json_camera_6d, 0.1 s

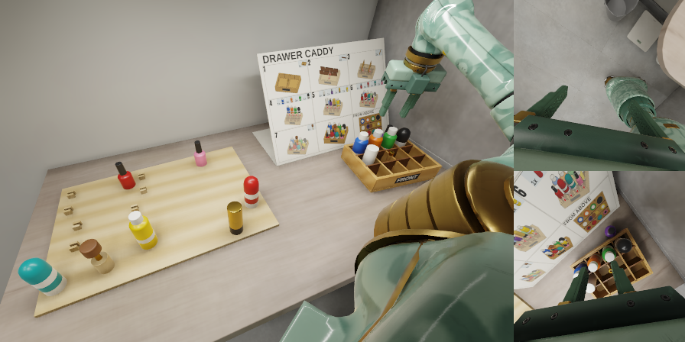R 352 -154 619, -1 64 77, 99 8 -5, 41. L -398 330 64, -1 75 67, 75 -44 49, 110. Base. Head -52 42. Camera 1285, 0 -74 -67
{"right": {"position": [0.352, -0.154, 0.619], "rotation": [0.100, -0.761, 0.641, 0.995, 0.084, -0.055], "gripper": 0.041}, "left": {"position": [-0.398, 0.330, 0.064], "rotation": [-0.659, -0.505, 0.557, 0.752, -0.435, 0.495], "gripper": 0.110}, "base": [0.000, 0.000, 0.000], "head": [-0.899, 0.733]}

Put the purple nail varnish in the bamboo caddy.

{"right": {"position": [0.372, -0.169, 0.636], "rotation": [-0.052, -0.799, 0.600, 0.998, -0.024, 0.055], "gripper": 0.041}, "left": {"position": [-0.398, 0.330, 0.064], "rotation": [-0.659, -0.504, 0.558, 0.752, -0.435, 0.495], "gripper": 0.110}, "base": [0.000, 0.000, 0.000], "head": [-0.899, 0.733]}
